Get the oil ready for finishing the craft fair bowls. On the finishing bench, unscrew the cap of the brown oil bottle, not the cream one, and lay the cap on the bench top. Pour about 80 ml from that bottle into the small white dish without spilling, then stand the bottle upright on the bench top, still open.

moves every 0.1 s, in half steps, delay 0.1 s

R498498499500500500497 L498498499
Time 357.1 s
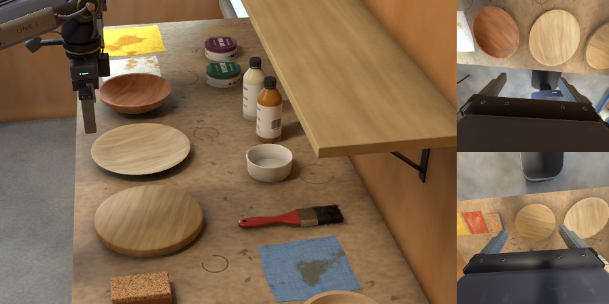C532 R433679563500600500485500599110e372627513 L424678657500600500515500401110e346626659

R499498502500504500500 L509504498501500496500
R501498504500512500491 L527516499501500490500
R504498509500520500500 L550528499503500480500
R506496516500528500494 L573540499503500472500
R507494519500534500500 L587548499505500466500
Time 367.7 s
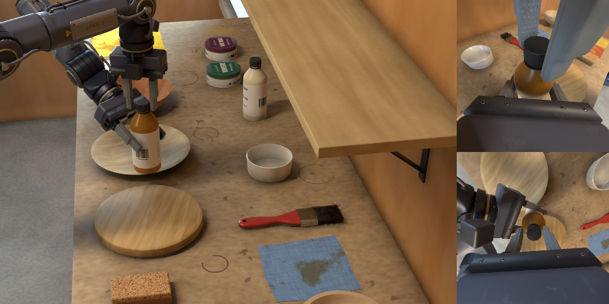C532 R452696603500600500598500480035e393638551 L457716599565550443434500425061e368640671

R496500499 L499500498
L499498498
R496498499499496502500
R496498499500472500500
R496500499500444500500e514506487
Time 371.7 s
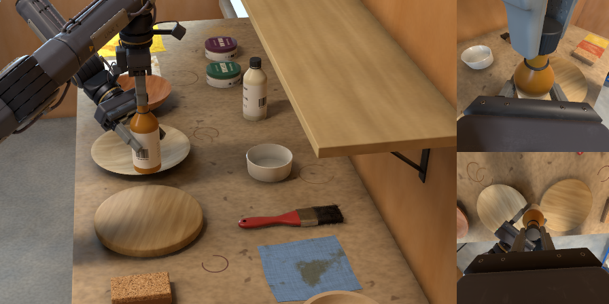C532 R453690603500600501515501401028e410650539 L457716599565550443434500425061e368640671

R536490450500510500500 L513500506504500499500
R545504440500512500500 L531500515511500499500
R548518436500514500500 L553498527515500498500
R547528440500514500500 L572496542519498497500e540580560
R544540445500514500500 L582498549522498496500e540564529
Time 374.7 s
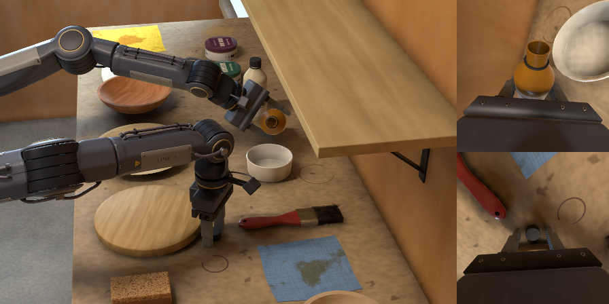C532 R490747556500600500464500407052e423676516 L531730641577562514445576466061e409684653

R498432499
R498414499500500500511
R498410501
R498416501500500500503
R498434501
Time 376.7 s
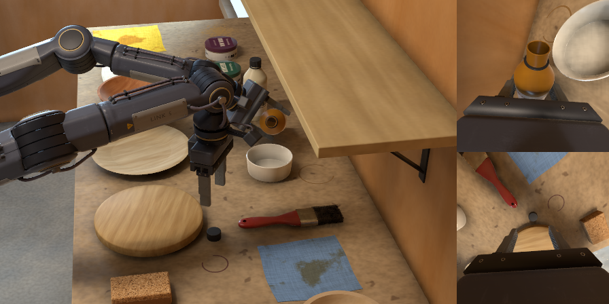C532 R490720556500600500464500407066e420667521 L530730641578561514445577467061e409683653

L498504508521500497500
L497506510526500497500
L497504510530498496500
L496496507533498494500
L497492503530500496500
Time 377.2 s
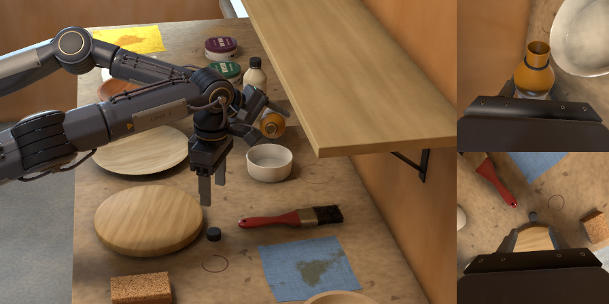C532 R490720556500600500464500407066e420667521 L531732644579554528448584485061e410682647

L497490503523500498500
L497492503517500498500
L498492501515500498500e502510492
L496494501513500497500
L496494501511500497500
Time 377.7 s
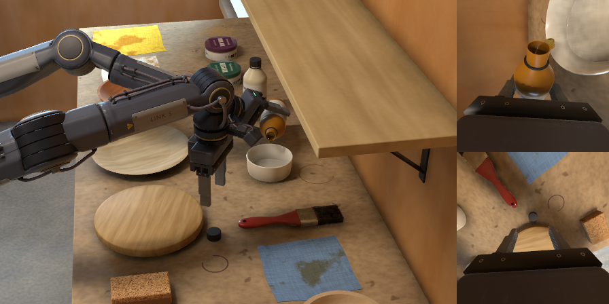C532 R490720556500600500464500407066e420667521 L531731644580547537449586501061e410682644

L496490499511500499500
L496492499509500498500
L498496501506500500500
hold
hold
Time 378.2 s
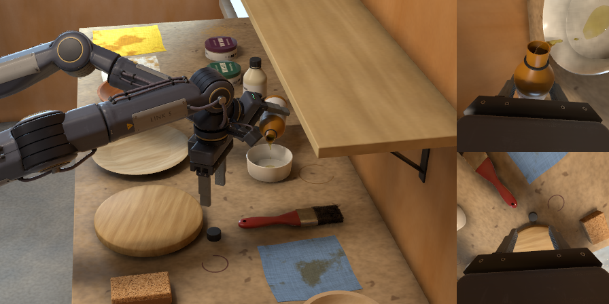C532 R490720556500600500464500407066e420667521 L531730644581543540451587507061e411682643

hold
L496496501502500499500
L496494501
L496496499502500499500
hold
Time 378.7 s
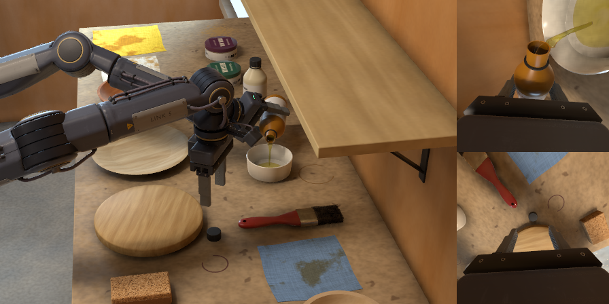C532 R490720556500600500464500407066e420667521 L530729644581542541451587508061e411682643

hold
hold
hold
L498494501502500499500
L498494501506500500500
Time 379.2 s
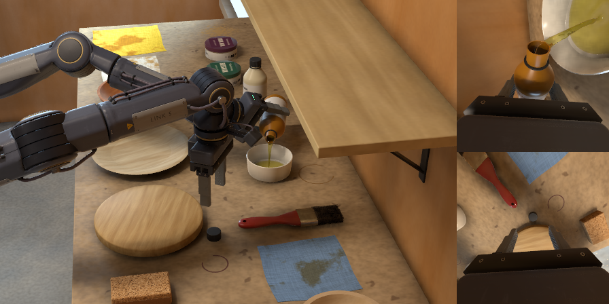C532 R490720556500600500464500407066e420667521 L530730644581542541451587509061e411682642

hold
hold
L496496499
hold
hold
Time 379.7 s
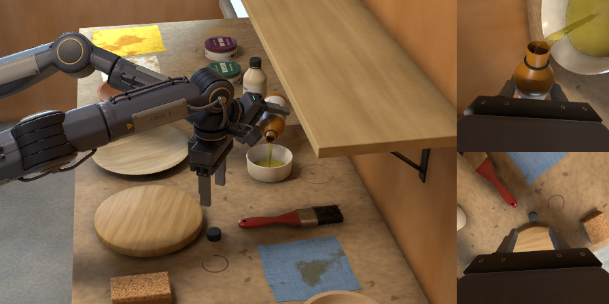C532 R490720556500600500464500407066e420667521 L531729644581541542451586511061e411682642

hold
L498498501502500499500
hold
hold
L496498501502500501500
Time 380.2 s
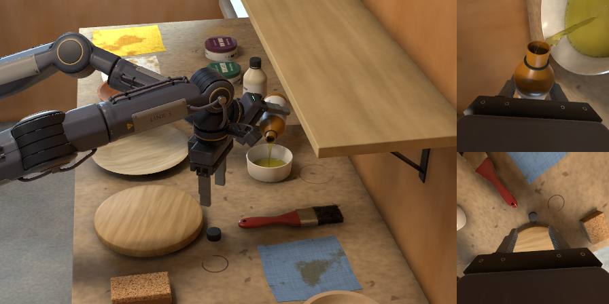C532 R490720556500600500464500407066e420667521 L531729644581540543451587512061e411682641

hold
hold
hold
hold
hold
